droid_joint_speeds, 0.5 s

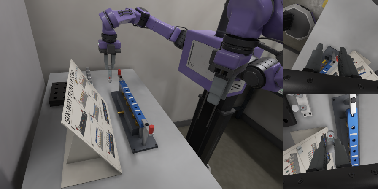R joints 115 35 73 85 -35 -109 -3, 553 -167 222, 0 0 -100, -100 9 0, 21. L joints 158 69 50 112 -11 -134 17, 398 330 327, 0 0 -100, 95 31 0, 36. Torso joints 759. Base. Camera 749 561 534, -40 -75 -53, -90 42 10

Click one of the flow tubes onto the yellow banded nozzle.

[0.00, -0.55, 0.05, -0.17, 0.08, 0.11, 0.31, 1.00, 0.00, 0.00, 0.00, 0.00, 0.00, 0.00, 0.00, 0.62, 0.001, 0.000, 0.000, 0.000]
